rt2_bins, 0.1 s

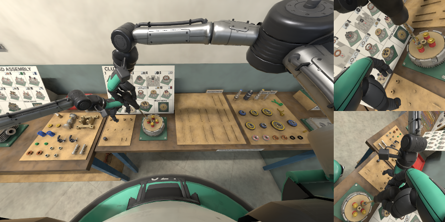R 403 128 277, 12 -26 -96, -6 96 -27, 23, tips 15 29 124, 21 66 125, 4 69 125, -13 62 122, -27 64 110. L 445 216 113, -1 0 -100, -80 60 1, 60, tips 15 -9 124, 23 -84 126, 6 -84 125, -10 -41 66, -21 -39 59. Base. Head -3 51. Camera 79 -4 595, 62 -3 -78, -5 -100 0

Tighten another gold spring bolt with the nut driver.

0 128 127 128 132 125 115 233 128 128 128 128 128 128 128 128 128 128 128 128 128 128 128 128 128 128 128 128 128 95 128 128 128 128 128 128 128 128 128 128 128 128 128 128 128 128 128 128 128 128
